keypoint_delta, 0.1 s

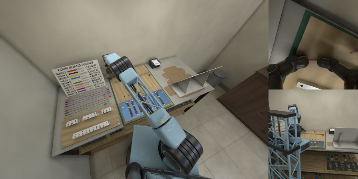R -266 815 780, 0 100 1, 72 -1 69, 18, tips 0 -23 158, 30 119 162, 0 19 160, -30 119 162. Base. Head 7 54. Camera 828, 0 81 59, 100 0 0

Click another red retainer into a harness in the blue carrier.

R500493500503500502496501496t500501500i500499501m500499500r500497503 B500500500
